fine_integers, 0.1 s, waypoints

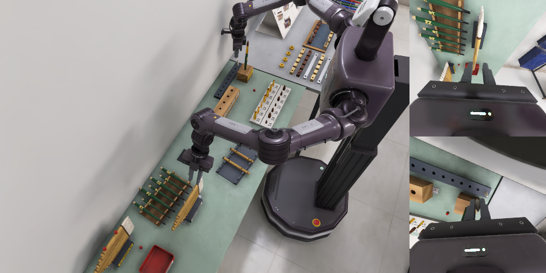R 569 -392 912, 0 0 -100, 23 -97 1, 10. L 560 434 998, 7 43 -90, -99 15 0, 22. Base. Camera 331 986 2220, 17 -52 -84, -96 -27 -3
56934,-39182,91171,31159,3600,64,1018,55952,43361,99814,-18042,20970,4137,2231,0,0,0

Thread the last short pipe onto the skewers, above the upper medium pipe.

56854,-37038,95481,31222,3737,31,7,54690,40077,101218,-20151,19291,4619,2231,7,71,-2
